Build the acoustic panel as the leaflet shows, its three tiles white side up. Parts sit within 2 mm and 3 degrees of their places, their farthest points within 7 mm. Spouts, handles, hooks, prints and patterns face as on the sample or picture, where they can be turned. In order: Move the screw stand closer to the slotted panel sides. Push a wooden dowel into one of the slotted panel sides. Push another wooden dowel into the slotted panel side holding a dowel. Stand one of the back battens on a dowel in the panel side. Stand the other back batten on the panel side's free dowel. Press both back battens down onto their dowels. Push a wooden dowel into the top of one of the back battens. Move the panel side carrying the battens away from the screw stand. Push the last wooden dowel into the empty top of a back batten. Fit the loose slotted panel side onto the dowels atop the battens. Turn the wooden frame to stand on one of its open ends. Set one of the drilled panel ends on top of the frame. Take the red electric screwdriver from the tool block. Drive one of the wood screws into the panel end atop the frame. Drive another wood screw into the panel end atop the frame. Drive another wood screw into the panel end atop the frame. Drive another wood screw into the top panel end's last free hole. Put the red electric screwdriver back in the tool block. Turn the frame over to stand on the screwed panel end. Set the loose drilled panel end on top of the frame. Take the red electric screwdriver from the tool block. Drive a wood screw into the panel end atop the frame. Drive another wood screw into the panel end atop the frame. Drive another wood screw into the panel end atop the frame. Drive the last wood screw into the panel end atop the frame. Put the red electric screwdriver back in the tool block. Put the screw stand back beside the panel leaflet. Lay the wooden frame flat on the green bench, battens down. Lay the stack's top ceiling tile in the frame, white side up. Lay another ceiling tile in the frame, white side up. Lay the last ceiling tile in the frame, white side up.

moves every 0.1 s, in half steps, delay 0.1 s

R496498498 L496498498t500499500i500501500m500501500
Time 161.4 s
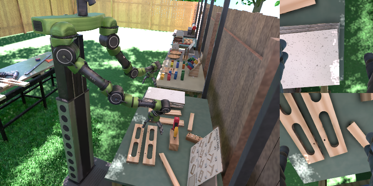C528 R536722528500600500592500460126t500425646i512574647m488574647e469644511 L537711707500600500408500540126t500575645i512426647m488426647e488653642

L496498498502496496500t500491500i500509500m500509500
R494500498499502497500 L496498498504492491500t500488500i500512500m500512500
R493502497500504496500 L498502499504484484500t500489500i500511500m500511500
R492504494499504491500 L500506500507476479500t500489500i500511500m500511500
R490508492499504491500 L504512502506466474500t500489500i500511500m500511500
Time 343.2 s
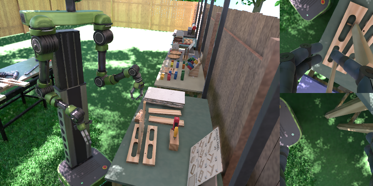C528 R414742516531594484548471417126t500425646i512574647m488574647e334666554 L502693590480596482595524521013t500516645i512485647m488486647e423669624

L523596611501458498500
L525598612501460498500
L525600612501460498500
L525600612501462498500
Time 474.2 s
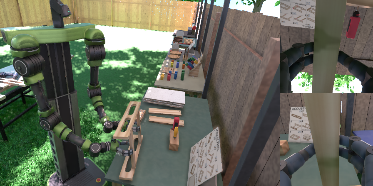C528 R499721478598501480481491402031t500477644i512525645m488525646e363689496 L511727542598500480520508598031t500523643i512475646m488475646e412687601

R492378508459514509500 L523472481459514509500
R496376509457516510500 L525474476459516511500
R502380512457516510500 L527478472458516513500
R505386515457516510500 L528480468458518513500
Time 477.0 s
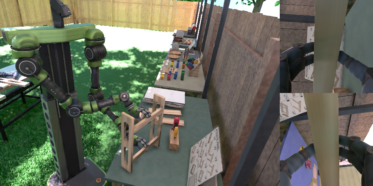C528 R524681501573500432499400499031t500477644i512525645m488525646e400674515 L524746501574500432501600501031t500524643i512476646m488476646e420690584

R498520504 L494520498
R497520501 L496520500
R496514500500500500500
L496506500
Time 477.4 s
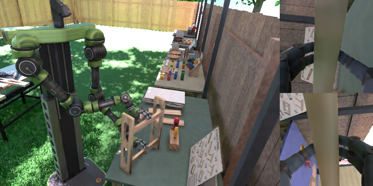C528 R524685501573500431500400500031t500477644i512524645m488524646e400673515 L524749501573500432500600500031t500524643i512476646m488476646e421690583

hold
hold
hold
R498498499500500500500 Lt500462480i500535483
hold
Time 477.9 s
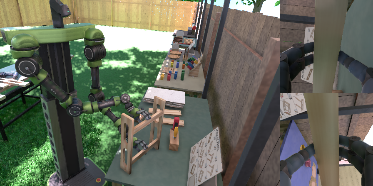C528 R524685501573500431500400500031t500477644i512524645m488524646e400673515 L524750501573500432500600500031t500523643i512476646m488476646e422690583

hold
R497498501
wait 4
Rt500537481i500467486m500467485 Lt500464482i500534484m500533485
R497500501t500519493i500483495m500483495 Lt500482494i500517495m500517495
Rt500499500i500500501m500500501 Lt500501500i500500501m500500501
R499502502t500498500i500501500m500501500 L498500499t500501500i500499500m500499500
Rt500498500i500503500m500503500 L498498499t500502500i500498500m500498500
Rt500498500i500503500m500503500 Lt500503500i500497499m500497499
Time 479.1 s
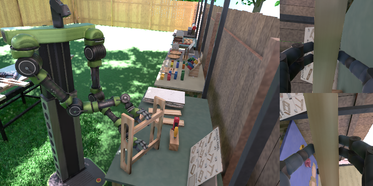C528 R524685502573500431500400500037t500473644i512528646m488528646e401673516 L524750501573500432500600500037t500526644i512472647m488472647e422690583

Rt500492501i500508500m500508500 Lt500509501i500492500m500492500
Rt500491501i500509500m500509500 Lt500509501i500492500m500492500
Ri500506500m500506500 Lt500507501i500494500m500494500
hold
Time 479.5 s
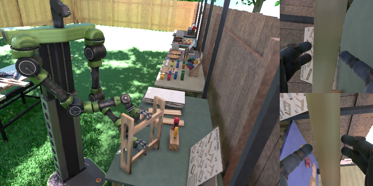C528 R524685501573500431500400500053t500465645i512535646m488535646e401673516 L524750501573500432500600500052t500535645i512465646m488465646e422690583

hold
Lt500501500
Rt500499500
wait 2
R496496498
R494496498
hold
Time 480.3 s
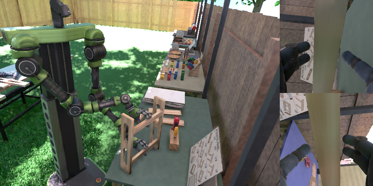C528 R524685501573500431500400500054t500464645i512535646m488535646e400673515 L524750501573500432500600500055t500536645i512464646m488464646e422690583

hold
hold
hold
R484498513 L481498516t500509500i500492500m500492500
R470498526 L463498532t500518500i500483500m500483500
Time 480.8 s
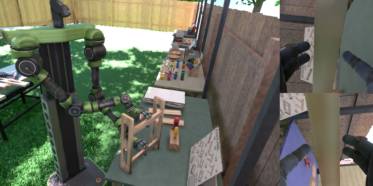C528 R523685502573500431500400500054t500464645i512535646m488535646e400673515 L523750502573500432500600500062t500540645i512461646m488461646e421690583

R449498544 L439498553t500523500i500477500m500477500
R438496557 L424498568
R431498562 L415498575
R431498562 L415500575503500499500
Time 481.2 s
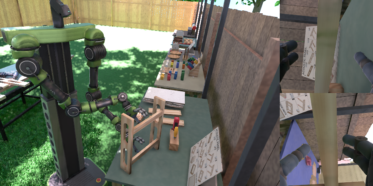C528 R516685509573500431500400500054t500464645i512535646m488535646e395676517 L514750510573500432500600500101t500560645i512441647m488441647e411688590

R439500553 L433506559511504505500
R452498543 L458510539523508512500
R468500526 L491510527536514517500
L517504527544516520500
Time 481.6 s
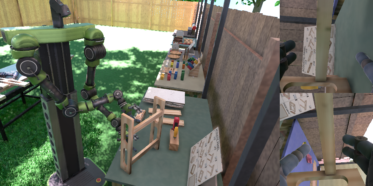C528 R508685516573500431500400500054t500464645i512535646m488535646e390679519 L506751518569512429495599512103t500560645i512440646m488440646e403686594

L535496540546518519500
L545486558546518519500
L551476582546520519500
L552468599546522519500
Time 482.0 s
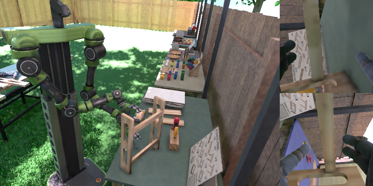C528 R507685517573500431500400500054t500464645i512535646m488535646e389679519 L512751525561533428488594533103t500560645i512440646m488440646e404687589

L552460616546524519500
L548456624545524516500
R497498501 L542456619543522516500
L532460606541520515500
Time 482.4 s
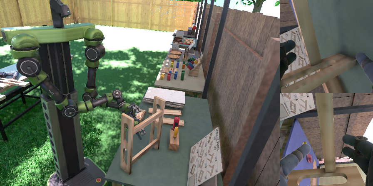C528 R507685517573500431500400500054t500464645i512535646m488535646e389679519 L519746542548555432486582556103t500560645i512440646m488440646e410689583

L522470578536516513500
L512480548528512511500
L505488524517508507500
hold
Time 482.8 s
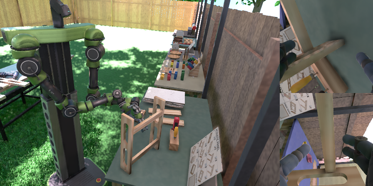C528 R507685517573500431500400500054t500464645i512535646m488535646e389679519 L522742553540568438486571569103t500560645i512440646m488440646e416689582

hold
hold
hold
B500502500
B498508500
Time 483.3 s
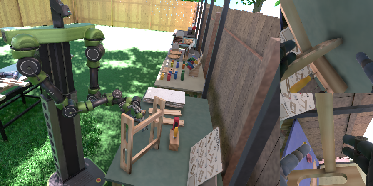C528 R507685517573500431500400500054t500464645i512535646m488535646e389679519 L522742553539569439486570570103t500560645i512440646m488440646e417689582

B496517500
B494526499
B492534499
B490542500
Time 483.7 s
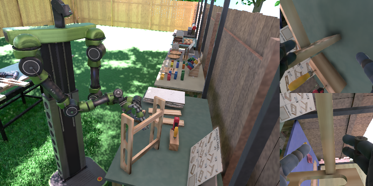C528 R511685522573500431500400500054t500464645i512535646m488535646e394679527 L526742559539569439486570570103t500560645i512440646m488440646e422689590

B488549500
B487555499
B486559499
B485562499
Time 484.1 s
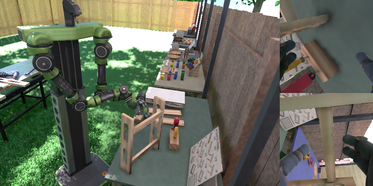C528 R521685541573500431500400500054t500464645i512535646m488535646e405679547 L536742577539569439486570570103t500560645i512440646m488440646e433689610

B485563499
B485563499
B485562500
B486560500
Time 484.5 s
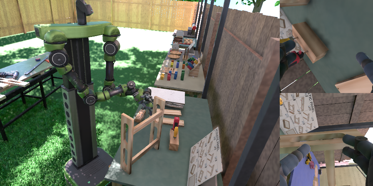C528 R535685564572500431500400500054t500464645i512535646m488535646e418679570 L550742600538569439486570570103t500560645i512440646m488440646e446689633

B487557499
B488552499
B489545499
B491537500
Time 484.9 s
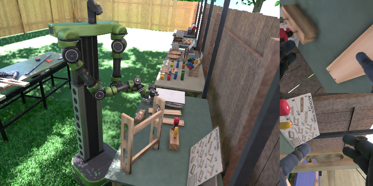C528 R546685584572500431500400500054t500464645i512535646m488535646e429679589 L561742620538569439486570570103t500560645i512440646m488440646e457689652

B493529500
B495521500
B497512500
hold
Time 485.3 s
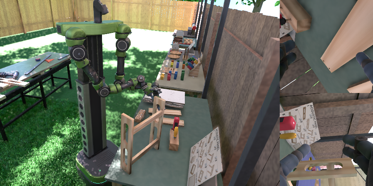C528 R552685594572500431500400500054t500464645i512535646m488535646e433679597 L567742630538569439486570570103t500560645i512440646m488440646e462689660

hold
hold
hold
hold
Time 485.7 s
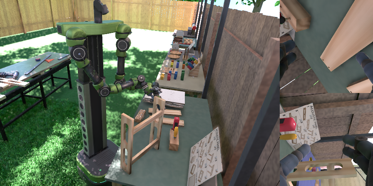C528 R551685594572500431500400500054t500464645i512535646m488535646e433679597 L567742630538569439486570570103t500560645i512440646m488440646e462689660

hold
hold
hold
hold
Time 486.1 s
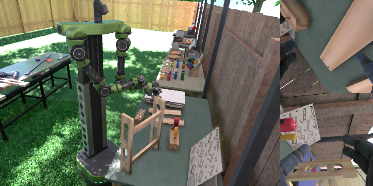C528 R552685595572500431500400500054t500464645i512535646m488535646e434679597 L567742631538569439486570570103t500560645i512440646m488440646e462689660

R496498483500504500500 L497498501507504503500
R498498467500508500500 L501498507515506506500
R500498442500512500500 L508500518524512510500
R501498418500514500500 L515500532534516512500
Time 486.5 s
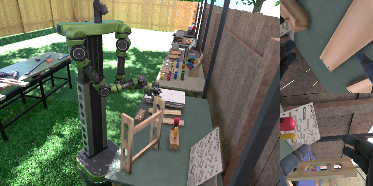C528 R552685592571500429500400500054t500464645i512535646m488535646e434679597 L567742631536572441486567573103t500560645i512440646m488440646e464690660

R500498405500514500500 L521502548541518515500
R499500402500514500500 L529504562545520516500
R499500419500512500500 L533508572546520519500
R498498441500512500500 L534510579546522519500
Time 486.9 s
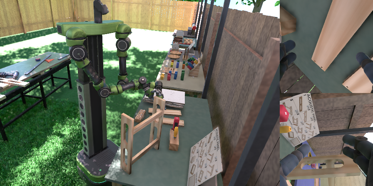C528 R552685578566500424500400500054t500464645i512535646m488535646e435679593 L570743638525585454490550586103t500560645i512440646m488440646e474690659

R497498464 L537514584546522519500
L536520586547522517500
L536526586547520517500
L535534584547520517500
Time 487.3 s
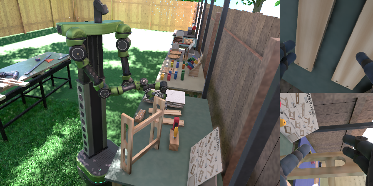C528 R552685572562500422501400500054t500464645i512535646m488535646e435679592 L576746651512596473496527596103t500560645i512440646m488440646e485688658

L532550576545520516500
L527566565540518514500
L518570546528512510500
R497498501 L510564528517508505500
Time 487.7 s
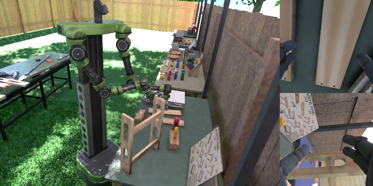C528 R552685572562500422501400500054t500464645i512535646m488535646e435679592 L581754663502600495505505600103t500560645i512440646m488440646e495686657

L502544512
hold
hold
hold
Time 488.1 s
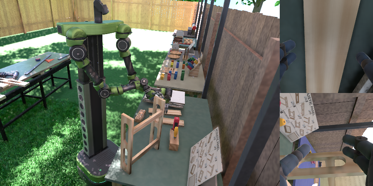C528 R552685572562500422501400500054t500464645i512535646m488535646e435679592 L582762666500600500507500600103t500560645i512440646m488440646e497686657

hold
L497510501
L499520502
L499530502
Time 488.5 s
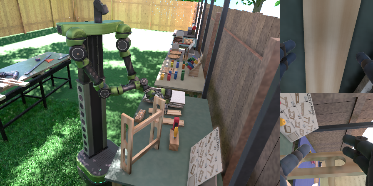C528 R552685572562500422501400500054t500464645i512535646m488535646e435679592 L582763666500600500507500600103t500560645i512440646m488440646e497685657

L499534502
L497534501
L497530501
L497522501
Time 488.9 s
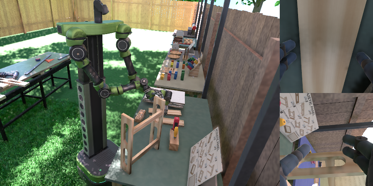C528 R552685572562500422501400500054t500464645i512535646m488535646e435679592 L582768666500600500507500600103t500560645i512440646m488440646e499685656

hold
hold
hold
hold
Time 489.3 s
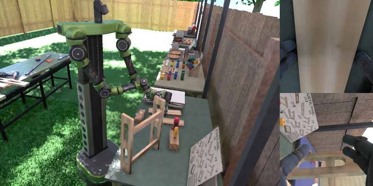C528 R552685572562500422501400500054t500464645i512535646m488535646e435679592 L582770666500600500507500600103t500560645i512440646m488440646e499685656

hold
hold
L498496499
L500496500
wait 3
Lt500494500i500505500m500505500
Lt500487500i500513500m500513500
Lt500491501i500507501m500507501
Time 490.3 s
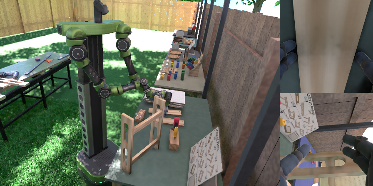C528 R552685572562500422501400500054t500464645i512535646m488535646e435679592 L582770666500600500507500600093t500555645i512445646m488445646e500685656

Lt500487501i500510501m500510501
Lt500471497i500522499m500522499
Lt500454489i500537495m500537495
Lt500451486i500540493m500540493
Lt500453486
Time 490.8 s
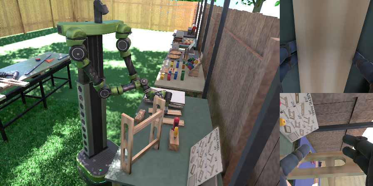C528 R552685572562500422501400500054t500464645i512535646m488535646e435679592 L582770666500600500507500600082t500548645i512449647m488449647e500685656

Lt500457489i500537494m500537494
Lt500461491i500534495m500534495
Lt500465493i500532496m500532496
Lt500467494i500530497m500530497
Lt500468495i500528497m500528497
R496498500501500498500 L497494501t500470496i500526498m500526498
R496496498504500495500 L497478501
R496494498509500493500 L498458499
R495490496515500489500 L498438499
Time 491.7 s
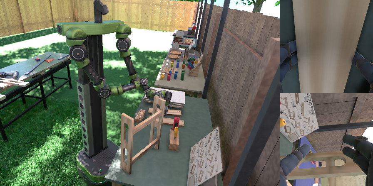C528 R553685572562500422499400499054t500464645i512535646m488535646e435679591 L582768666500600500507500600082t500549645i512449647m488449647e499685657

R494484493522500488500 L496426498
R492472488527500483500 L496420500
R490462483532500481500 L496418498
R488450476533502479500 L496418498
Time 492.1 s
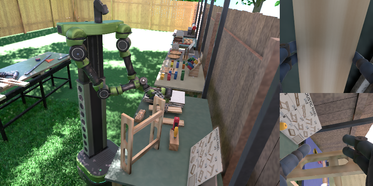C528 R552682571562505422492401486054t500464645i512535646m488535646e434680590 L582757666500600500507500600082t500549645i512449647m488449647e496686657

R484440470534502480500 L496418498
R481432462535502478500 L498412490499504497500
R475426455535502478500 L498402478497510492500
R469420448533502477500 L495388459493520486500
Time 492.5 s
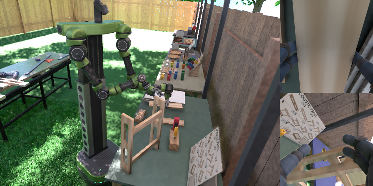C528 R550673566562513423481407469054t500464645i512535646m488535646e432681587 L582745665501600500509500600082t500549645i512449647m488449647e494686657

R465416442533502477500 L494378441491530481500
R459414438533502477500 L489372426489536480500
R455414432533502479500 L489372417488540478500
R451416430533500479500 L485374411489542478500
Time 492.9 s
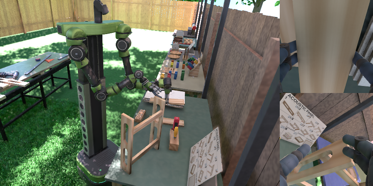C528 R545661557564519425470417453054t500464645i512535646m488535646e431682583 L582727655511599494525504597082t500549645i512449647m488449647e488688656

R446420426533500479500 L482378406489544480500
R442424424533500479500 L479382403491546481500
R440430421532502481500 L478384400491548481500
R436434419530502480500 L475388397491548481500
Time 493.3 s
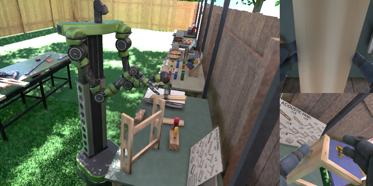C528 R537650546566525429462430440054t500464645i512535646m488535646e431682577 L580709641518597485547504588082t500549645i512449647m488449647e485688655

R434438419530502480500 L472390395492548484500
R430442417530500480500 L471394393493548484500
R428446416530500480500 L468396389495548485500
R425452415530500480500 L466398389495548485500
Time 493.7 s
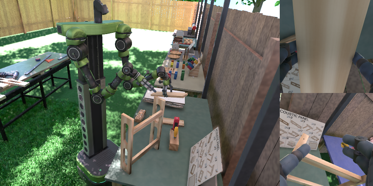C528 R528641533568529433455444430054t500464645i512535646m488535646e429682571 L576693624522595477568502573082t500549645i512449647m488449647e486688652

R423458414530500480500 L462402387496550488500
R420464415530500480500 L459404384498550488500
R418468414530500480500 L457408383500550489500
R417472414530500480500 L454412380500550489500
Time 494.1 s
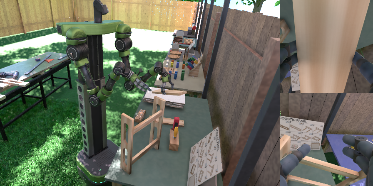C528 R515635519572533439450463421055t500464645i512535646m488535646e426683563 L570677604521593470586497551082t500549645i512449647m488449647e491686646

R415478413530500480500 L453414379501550492500
R414482415530498480500 L451418378503548493500
R413488417531498478500 L449420377505548493500
R413492417531498478500 L445424376505548493500
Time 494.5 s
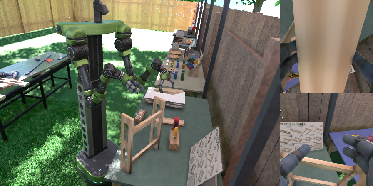C528 R505633508576534444448479417055t500464645i512535646m488535646e419683555 L564667588517593467595493530082t500549645i512449647m488449647e496683636

R413496417533498479500 L443428375507548494500
R411500418533498479500 L440432373509548495500
R412504420533498477500 L437436375510548496500
R411508422533500477500 L435442374512548496500
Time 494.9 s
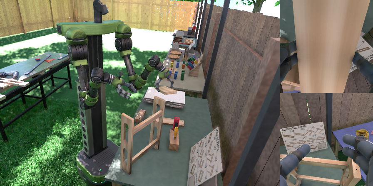C528 R490633493581534452448502414055t500464645i512535646m488535646e411683550 L555656566511594469599489502082t500549645i512449647m488449647e500677623

R415512424533500477500 L433446373512548496500
R418514427533498477500 L432450372514546497500
R422516431533498477500 L430454371516546498500
R426518437533498477500 L428458371517544496500
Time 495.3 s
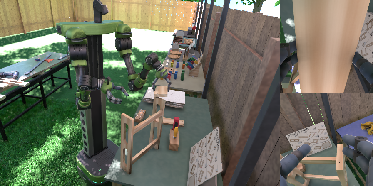C528 R480635484585533458450521416055t500464645i512535646m488535646e404684547 L546650549506596473597489480082t500549645i512449647m488449647e500669609

R430518443533500477500 L423464371519544497500
R435520447533500479500 L421472372520544498500
R441518454533500479500 L419478371522544498500
R449518462533498479500 L418486373522544498500
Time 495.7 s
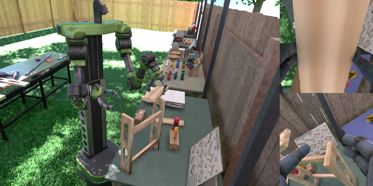C528 R469638474589529465455543422055t500464645i512535646m488535646e400684546 L533645527502599485589492455082t500549645i512449647m488449647e496659596

R458516470533498479500 L417496375522542498500
R470512479530498480500 L418510384523538501500
R480508485527500483500 L425524398522534500500
R488504493521500487500 L444536427517524501500
